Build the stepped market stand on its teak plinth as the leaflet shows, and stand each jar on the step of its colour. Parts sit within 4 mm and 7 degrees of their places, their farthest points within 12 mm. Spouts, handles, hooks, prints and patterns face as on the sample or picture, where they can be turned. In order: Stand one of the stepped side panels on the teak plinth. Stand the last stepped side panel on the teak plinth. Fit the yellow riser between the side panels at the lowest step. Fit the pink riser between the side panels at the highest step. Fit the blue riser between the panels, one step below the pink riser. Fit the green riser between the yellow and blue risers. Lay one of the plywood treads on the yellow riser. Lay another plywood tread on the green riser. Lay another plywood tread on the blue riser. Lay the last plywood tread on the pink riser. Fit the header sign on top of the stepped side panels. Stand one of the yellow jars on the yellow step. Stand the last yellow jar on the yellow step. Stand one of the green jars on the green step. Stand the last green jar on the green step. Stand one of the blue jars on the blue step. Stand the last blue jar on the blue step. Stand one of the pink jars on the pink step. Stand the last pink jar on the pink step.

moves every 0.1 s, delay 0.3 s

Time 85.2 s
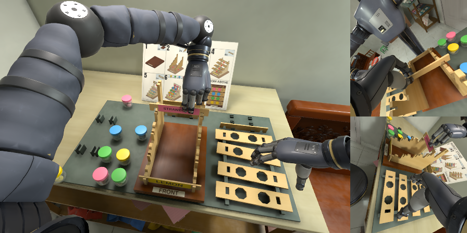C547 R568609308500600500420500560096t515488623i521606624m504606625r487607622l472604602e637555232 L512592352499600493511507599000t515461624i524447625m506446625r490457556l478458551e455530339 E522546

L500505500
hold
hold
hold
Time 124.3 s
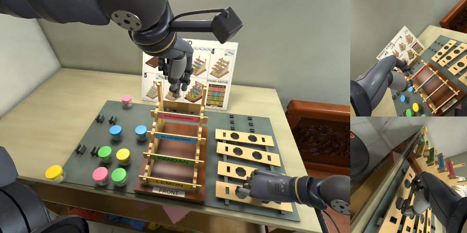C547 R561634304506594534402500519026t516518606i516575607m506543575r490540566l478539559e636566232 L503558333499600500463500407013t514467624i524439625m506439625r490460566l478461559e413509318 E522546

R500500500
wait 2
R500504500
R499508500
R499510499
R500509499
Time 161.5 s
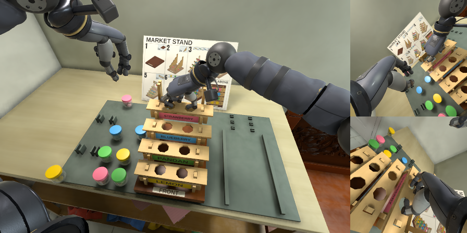C547 R505598361504599516401502514026t516519607i516575608m506543573r490541562l478540557e583552296 L467556348500600500465500406013t514467624i524439625m506439625r490460566l478461559e386533305 E522546

R541483481497509501500r500499501l500500501 L528489521490473500500
R546491484496511501500r500499501e539492478 L525496524490470499500
R547499487495512501500 L522502525490469498500
R547507491495513501500 L518507524491469497500
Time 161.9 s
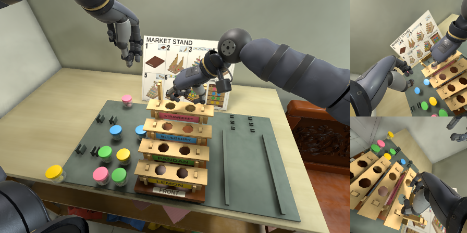C547 R517588354505599514402502521026t516519607i516575608m506543574r490541565l479539560e595547291 L479549356501599488494488401013t514467624i524439625m506439625r490460566l478461559e401517314 E522546

R547512494496513501500 L515511524492469497500
R547516497496513502500e526508478 L513514523492469496500
R546519500496513503500e523508478 L511516521493469496500
R543523502497512503500 L509518520494469496500e523502510
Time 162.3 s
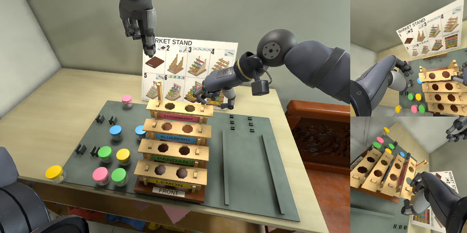C547 R537590350505600507408502539026t516519607i516575608m506543574r490540566l479539560e610548280 L487552366513596477538474411013t514467624i524439625m506439625r490460566l478461559e417511322 E522546

R540525504498511503500 L508520519495468495500e521503510
R533524505499508502500 L506521518496468495500e518505510
R526523504499505501500 L505523517496468496500
R516517503499503500500 L504523517497468497500
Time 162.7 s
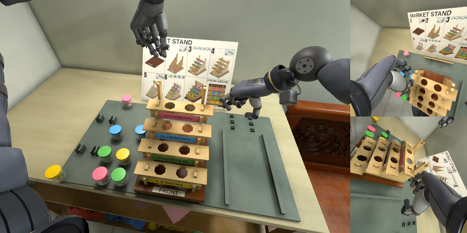C547 R556599351501600502417500555026t516519607i516575608m506543574r490540566l479539560e619553272 L492559375531593478571462441013t514467624i524439625m506439625r490460566l478461559e427512327 E522546

R510513502 L504524516497468498500
R504507501 L504524514497468498500
L504525513497468499500
L503526513497468499500
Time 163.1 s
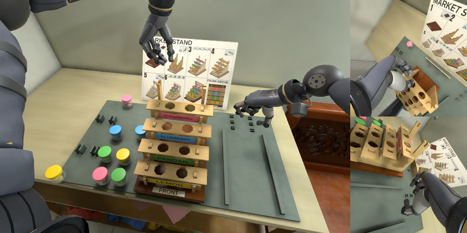C547 R564607352500600500420500560026t516519607i516575608m506543574r490540566l479539560e621557269 L495568382542590489587457477013t514467624i524439625m506439625r490460566l478461559e435516332 E522546

L502526513497468500500
R500500500 L502527513496468500500e519514508
L502528512495468500500
L502529512494468500500
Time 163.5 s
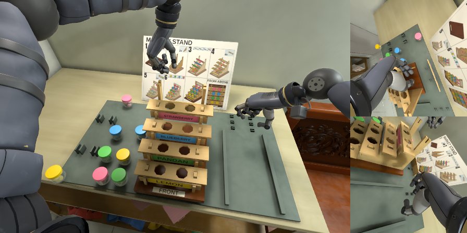C547 R564608352500600500420500560026t516519607i516575608m506543574r490540566l479539560e621557269 L496579389544589506587455522013t514467624i524439625m506439625r490460566l478461559e442523336 E522546

L502530511494468500500
L501531511493469499500
L501532510493470498500
L501535509494471497500
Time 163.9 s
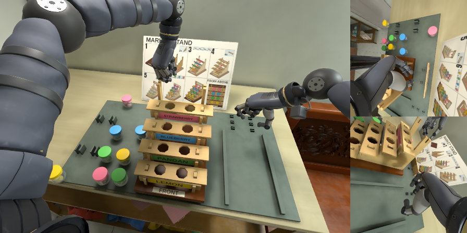C547 R564608352500600500420500560026t516519607i516575608m506543574r490540566l479539560e621557269 L497591395538591518566460563013t514467624i524439625m506439625r490460566l478461559e450531339 E522546

L500537508495474497500
L500536505496480498500
L500533502497487498500
L500526500499494499500
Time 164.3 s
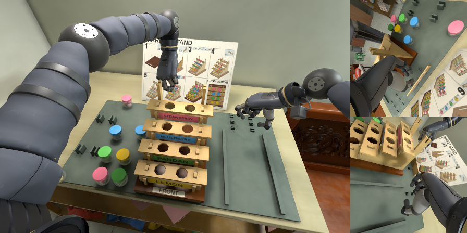C547 R564608352500600500420500560026t516519607i516575608m506543574r490540566l479539560e621557269 L497608399530592525527467590013t514467624i524439625m506439625r490460566l478461559e456544342 E522546

L500518500500498499500
L500508500
hold
hold
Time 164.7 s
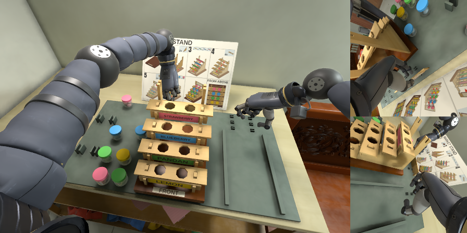C547 R564608352500600500420500560026t516519607i516575608m506543574r490540566l479539560e621557269 L497619400528592526515469594013t514467624i524439625m506439625r490460566l478461559e457552342 E522546

hold
L500500500
L500502500
L500506500500500501500
L501510500
L501512500
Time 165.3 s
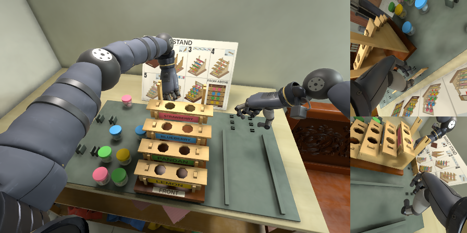C547 R564608352500600500420500560026t516519607i516575608m506543574r490540566l479539560e621557269 L497621400529592526514469594013t514467624i524439625m506439625r490460566l478461559e458553342 E522546

L500512500
L499510500
L500507500
hold
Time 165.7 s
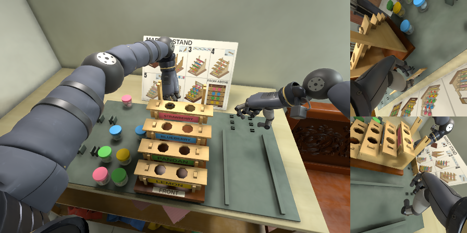C547 R564608352500600500420500560026t516519607i516575608m506543574r490540566l479539560e621557269 L497625400528592526515469594013t514467624i524439625m506439625r490460566l478461559e459556342 E522546

hold
hold
Lt501496500i500505500m500504500
L499500500
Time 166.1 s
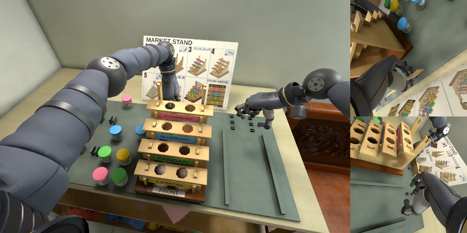C547 R564608352500600500420500560026t516519607i516575608m506543574r490540566l479539560e621557269 L497627400528592526515469594013t514467624i524439625m506439625r490460566l478461559e460557342 E522546

Li500506500m500505500
Lt500497500i500506500m500505500
Lt500499500i500501499m500505500
Lt500501500i499500499m500505500
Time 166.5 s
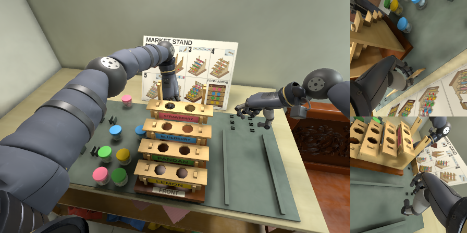C547 R564608352500600500420500560026t516519607i516575608m506543574r490540566l479539560e621557269 L497627400528592526515469594005t515464624i524444626m506443625r490460566l478461559e460557342 E522546

Lt500496499i499504499m500501499
Lt501489497i499508499m500502498r500500498l501499498
L500498500t502483494i498510497m499504497r500500497
L500490500m499505497r500500497l501499497
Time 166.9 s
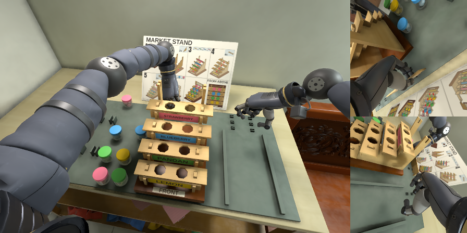C547 R564608352500600500420500560026t516519607i516575608m506543574r490540566l479539560e621557269 L497627400528592526515469594003t515464624i524446626m506447625r490460566l478461559e460557342 E522546

L500481501t501484495i497511496m499506498r500500497
L500470501501504500500t501485495r500500497l500500498
L500463500502509501500m500506497r500500497l500500498
L499460499503518502500t503486495m500508496r500500497l500500498
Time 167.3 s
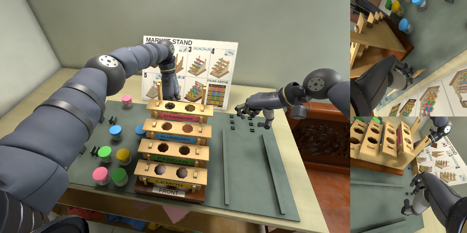C547 R564608352500600500420500560026t516519607i516575608m506543574r490540566l479539560e621557269 L497622400528592526515469594000t514461624i524448626m506446625r490460562l479460556e459555342 E522546

L499459500505525503500
L500460501507529503500r500499497l500499498e500470497
L500463501507531502500e498470496
L499465500506532502500
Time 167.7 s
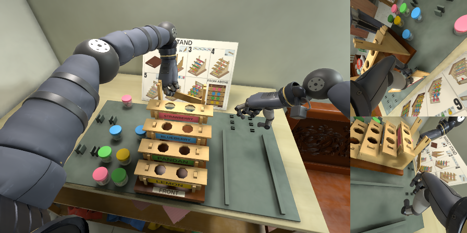C547 R564608352500600500420500560026t516519607i516575608m506543574r490540566l479539560e621557269 L497607400532592523538465586000t514461624i524448626m506446625r490460559l479460554e458544342 E522546

L498466500506532502500r500499498l500499498
L499467501506532501500
L499467501505532500500
L500467499504532500500r499498499
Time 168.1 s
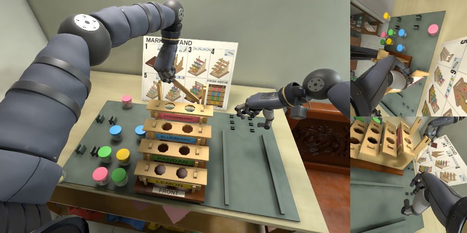C547 R564608352500600500420500560026t516519607i516575608m506543574r490540566l479539560e621557269 L497591400538591516573460555000t514461624i524448626m506446625r490459557l478459552e456533340 E522546

L501468498503532500500
L502469496502532501500
L503469495501532502500
L505470492501532502500
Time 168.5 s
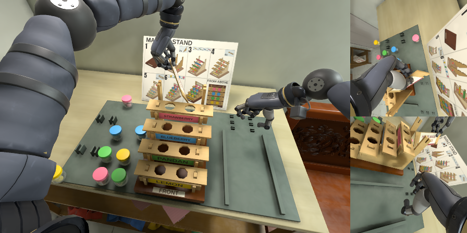C547 R564608352500600500420500560026t516519607i516575608m506543574r490540566l479539560e621557269 L497577400543590502590457513000t514461624i524448626m506446625r490457555l478458551e452524337 E522546

L506471490501533503500
L507472487501533505500e499482491
L509474484501532506500e501481490
L511477481501532507500
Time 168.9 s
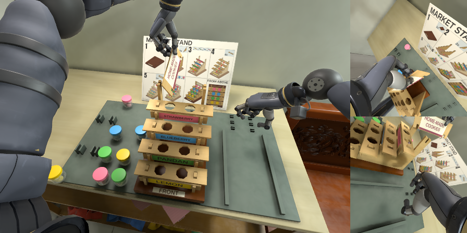C547 R564608352500600500420500560026t516519607i516575608m506543574r490540566l479539560e621557269 L498565396536592484586461468000t514461624i524448626m506446625r490457555l478458551e451518334 E522546

L512479478502532508500
L514482475503531508500
L515486473504530508500
L517490471506530508500
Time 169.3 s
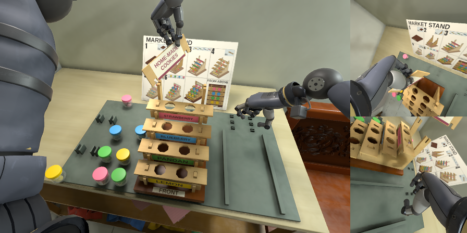C547 R564608352500600500420500560026t516519607i516575608m506543574r490540566l479539560e621557269 L502554388515595473565470430000t514461624i524448626m506446625r490457555l478458551e450510330 E522546

L519494470507530509500
L521500471508530508500t504486495i497510496
L522505473508528507500e497490493
L521512480508524505500
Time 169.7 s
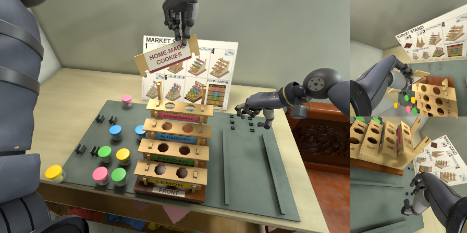C547 R564608352500600500420500560026t516519607i516575608m506543574r490540566l479539560e621557269 L510550374488598482525485404000t515461624i524448626m506446625r490457555l478458551e448504326 E522546

L520519487507520504500
L514527496505514502500
L508530501503510501500
L503526502
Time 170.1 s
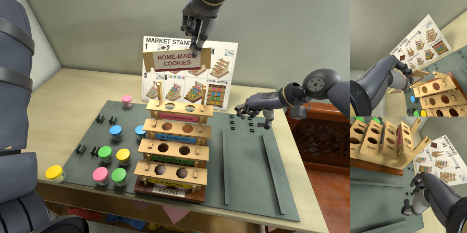C547 R564608352500600500420500560026t516519607i516575608m506543574r490540566l479539560e621557269 L518556367477597499492497400000t515461624i523448626m506447625r490457555l478458551e448502325 E522546

L500518501501502500500
L500509500
L500503499
hold
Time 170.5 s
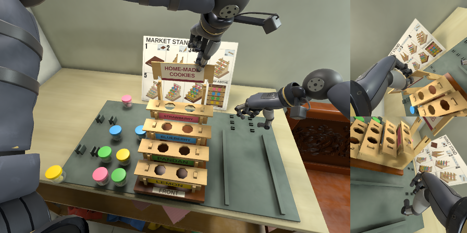C547 R564608352500600500420500560026t516519607i516575608m506543574r490540566l479539560e621557269 L519566368477597503485499401000t515461624i523448626m506447625r490457555l478458551e448506327 E522546

hold
L500496500
L500494500500499500500
L500496500502498501500
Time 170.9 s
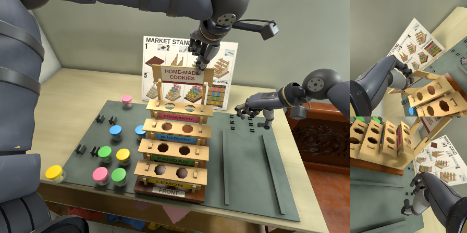C547 R564608352500600500420500560026t516519607i516575608m506543574r490540566l479539560e621557269 L519566368477597503485500401000t515461624i523448626m506447625r490457555l478458551e448506328 E522546

L501500500504497503500
L501502499504497503500
L501503499503497503500
L500504500502497502500
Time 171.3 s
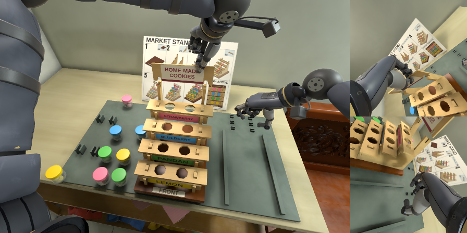C547 R564608352500600500420500560026t516519607i516575608m506543574r490540566l479539560e621557269 L520565368474596506488503401000t515461624i523448626m506447625r490457555l478458551e449505327 E522546

L500505500
L500507500
L500508500
L500508500
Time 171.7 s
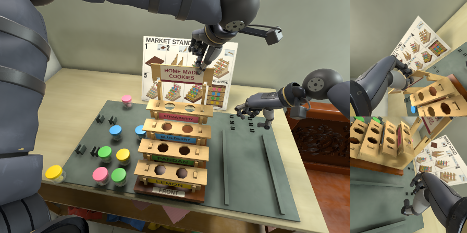C547 R564608352500600500420500560026t516519607i516575608m506543574r490540566l479539560e621557269 L520567368472596507491505400000t515461624i523448626m506447625r490457555l478458551e452505327 E522546

L500506500
hold
L499503500
L499502500
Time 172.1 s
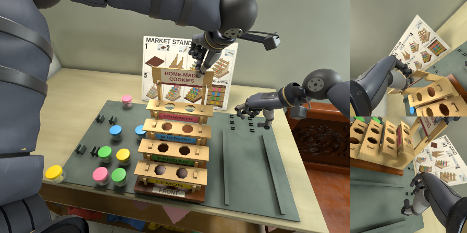C547 R564608352500600500420500560026t516519607i516575608m506543574r490540566l479539560e621557269 L520570368472596507491505401000t515461624i523448626m506447625r490457555l478458551e452506328 E522546

hold
hold
L499501499499501499500
hold
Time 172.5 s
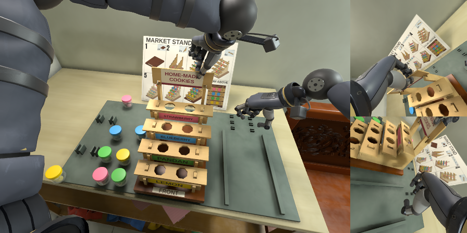C547 R564608352500600500420500560026t516519607i516575608m506543574r490540566l479539560e621557269 L520570368472596507491505401000t515461624i523448626m506447625r490457555l478458551e452506328 E522546

L498501500498501498500
L498500499498501498500t503487495i497511495
hold
hold
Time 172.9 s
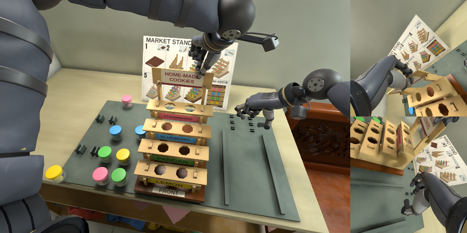C547 R564608352500600500420500560026t516519607i516575608m506543574r490540566l479539560e621557269 L520570368474596506490504401000t515461624i523448626m506447625r490457555l478458551e451506328 E522546

hold
L499501500498501500500
L499501500497501499500
L499501501497501499500
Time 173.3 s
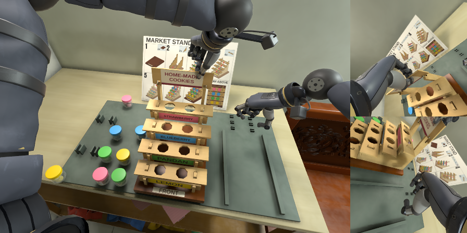C547 R564608352500600500420500560026t516519607i516575608m506543574r490540566l479539560e621557269 L519570368475597505489503401000t515462624i522448626m506447625r490457555l478458551e450507328 E522546

L499501501497501499500m499505497
hold
hold
L498501500499500499500
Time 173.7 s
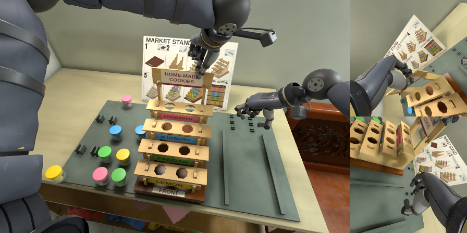C547 R564608352500600500420500560026t516519607i516575608m506543574r490540566l479539560e621557269 L520570368476597502488499401000t515462624i522448626m506448625r490457555l478458551e449507329 E522546

L498501500498501499500
L499500500497501499500t502487495m500505498
L499500500497501499500
hold
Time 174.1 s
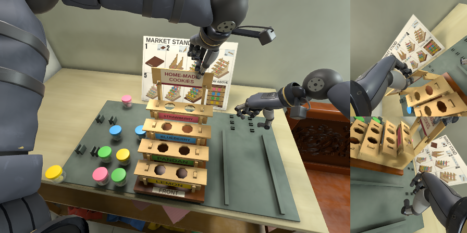C547 R564608352500600500420500560026t516519607i516575608m506543574r490540566l479539560e621557269 L519570368477597500487497401000t515462624i522448626m505448624r490457555l478458551e448508329 E522546

hold
L499501499500500499500e498498498
L499502499499501498500t501486496m500503499
hold
